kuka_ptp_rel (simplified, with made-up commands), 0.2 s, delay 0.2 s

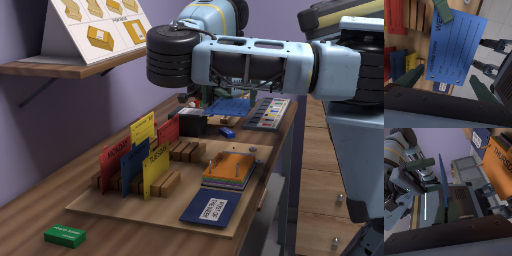R joints 72 40 -64 91 153 -87 1, 368 -93 1049, -66 75 1, 0 1 -100, 4. L joints 112 17 -79 117 98 -99 12, 337 18 1076, 0 0 -100, -100 -1 0, 110. Torso joints 468. Base. Camera 73 1080 1357, 31 -90 -31, -95 -32 0

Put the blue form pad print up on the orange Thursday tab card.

R: GRIP(0.0)
L: PTP_REL {A1 -0.61, A2 0.11, A3 -0.50, A4 0.22, A5 -0.81, A6 0.34, A7 -0.02}
